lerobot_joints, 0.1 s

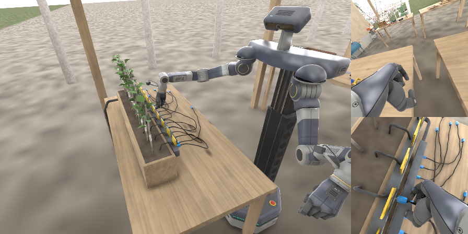R joints 47 72 -65 46 54 -83 100, 626 -443 149, 32 49 -81, -12 -83 -55, 0, tips 17 36 107, 18 57 108, 6 43 74, -10 40 66, -21 39 60. L joints 63 44 -4 84 38 -102 -17, 424 539 222, 10 -28 -96, -94 -34 0, 15, tips 17 -26 107, 17 -68 107, 6 -44 74, -10 -40 66, -22 -39 60. Torso joints 687. Base. Camera 948 721 854, -31 -78 -55, -92 39 -5
{"right_j1.pos": 47.3, "right_j2.pos": 71.6, "right_j3.pos": -64.6, "right_j4.pos": 46.1, "right_j5.pos": 54.4, "right_j6.pos": -82.9, "right_j7.pos": 99.7, "right_grip.pos": 0, "right_thumb_x.pos": 17.3, "right_thumb_y.pos": 36.0, "right_thumb_z.pos": 106.6, "right_index_x.pos": 18.4, "right_index_y.pos": 56.9, "right_index_z.pos": 108.4, "right_middle_x.pos": 6.5, "right_middle_y.pos": 43.3, "right_middle_z.pos": 74.2, "right_ring_x.pos": -9.7, "right_ring_y.pos": 40.2, "right_ring_z.pos": 66.0, "right_little_x.pos": -20.9, "right_little_y.pos": 38.8, "right_little_z.pos": 59.7, "left_j1.pos": 62.9, "left_j2.pos": 43.7, "left_j3.pos": -4.3, "left_j4.pos": 84.3, "left_j5.pos": 38.3, "left_j6.pos": -101.6, "left_j7.pos": -16.6, "left_grip.pos": 16, "left_thumb_x.pos": 17.3, "left_thumb_y.pos": -25.5, "left_thumb_z.pos": 106.7, "left_index_x.pos": 17.3, "left_index_y.pos": -68.3, "left_index_z.pos": 107.4, "left_middle_x.pos": 6.4, "left_middle_y.pos": -43.6, "left_middle_z.pos": 73.9, "left_ring_x.pos": -9.6, "left_ring_y.pos": -40.2, "left_ring_z.pos": 65.6, "left_little_x.pos": -21.5, "left_little_y.pos": -39.2, "left_little_z.pos": 59.5, "t1.pos": 686.9, "forward.pos": 0.0, "left.pos": 0.0, "turn_left.pos": 0.0}

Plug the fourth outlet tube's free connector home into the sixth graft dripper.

{"right_j1.pos": 47.3, "right_j2.pos": 71.6, "right_j3.pos": -64.6, "right_j4.pos": 46.1, "right_j5.pos": 54.4, "right_j6.pos": -82.9, "right_j7.pos": 99.7, "right_grip.pos": 0, "right_thumb_x.pos": 17.8, "right_thumb_y.pos": 39.3, "right_thumb_z.pos": 104.0, "right_index_x.pos": 19.9, "right_index_y.pos": 52.0, "right_index_z.pos": 105.3, "right_middle_x.pos": 6.4, "right_middle_y.pos": 43.5, "right_middle_z.pos": 73.8, "right_ring_x.pos": -9.7, "right_ring_y.pos": 40.1, "right_ring_z.pos": 64.9, "right_little_x.pos": -20.7, "right_little_y.pos": 39.3, "right_little_z.pos": 58.8, "left_j1.pos": 62.9, "left_j2.pos": 43.7, "left_j3.pos": -4.3, "left_j4.pos": 84.3, "left_j5.pos": 38.3, "left_j6.pos": -101.6, "left_j7.pos": -16.6, "left_grip.pos": 16, "left_thumb_x.pos": 17.3, "left_thumb_y.pos": -25.5, "left_thumb_z.pos": 106.7, "left_index_x.pos": 17.3, "left_index_y.pos": -68.4, "left_index_z.pos": 107.3, "left_middle_x.pos": 6.5, "left_middle_y.pos": -43.7, "left_middle_z.pos": 73.8, "left_ring_x.pos": -9.6, "left_ring_y.pos": -40.1, "left_ring_z.pos": 65.1, "left_little_x.pos": -21.3, "left_little_y.pos": -38.8, "left_little_z.pos": 59.3, "t1.pos": 686.9, "forward.pos": 0.1, "left.pos": 0.0, "turn_left.pos": 0.0}
